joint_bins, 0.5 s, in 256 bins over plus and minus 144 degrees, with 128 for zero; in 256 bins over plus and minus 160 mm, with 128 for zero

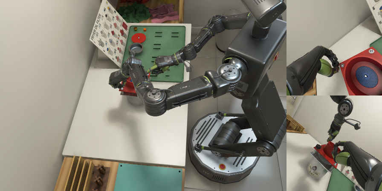R joints 57 8 -87 102 -3 -49 66, 441 208 947, 38 42 -82, 56 61 57, 0, tips 33 78 94, 29 110 121, 6 40 64, -10 38 58, -22 38 55. L joints 96 61 -108 97 54 -65 78, 555 378 951, -1 0 -100, -87 -49 0, 20, tips 15 -30 124, 23 -65 125, 6 -66 125, -10 -43 56, -22 -41 51. Torso joints 446. Base. Camera -161 921 2087, 41 -40 -82, -79 -61 -9

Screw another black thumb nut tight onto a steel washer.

128 128 128 128 128 128 128 0 128 128 128 128 128 128 128 128 128 128 128 128 128 128 128 128 128 128 128 128 128 128 13 128 128 128 128 128 128 128 128 128 128 128 128 128 128 128 128 128 128 128
